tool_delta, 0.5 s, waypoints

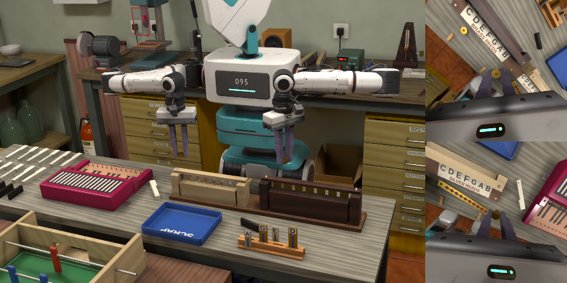R -170 783 1651, 0 100 -1, -99 0 15, 24. L 171 756 1502, -1 100 -1, -85 -1 -53, 24. Base. Camera 906, -3 41 91, 100 8 0

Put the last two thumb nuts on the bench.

R485536596500499566477 L549459590500499584476 B501500500
